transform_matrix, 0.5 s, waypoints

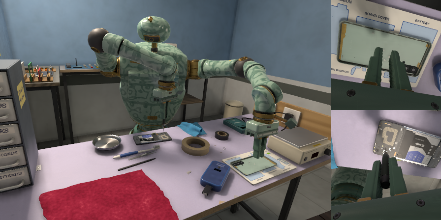R 475 42 100, 1 -1 -100, 70 -71 2, 11. L 707 358 54, 12 2 -99, 40 -92 3, 12. Base. Camera 1282 -34 419, -94 9 -34, 8 100 5
right matrix: 0.712 0.702 0.012 0.475 0.702 -0.712 -0.015 0.042 -0.002 0.019 -1.000 0.100; gripper: 0.011
left matrix: 0.911 0.395 0.119 0.707 0.396 -0.918 0.020 0.358 0.117 0.029 -0.993 0.054; gripper: 0.012
base: 0.000 0.000 0.000

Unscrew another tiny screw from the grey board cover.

right matrix: 0.712 0.702 0.012 0.474 0.702 -0.712 -0.014 0.042 -0.001 0.018 -1.000 0.113; gripper: 0.000
left matrix: 0.911 0.395 0.119 0.707 0.395 -0.918 0.021 0.358 0.118 0.028 -0.993 0.054
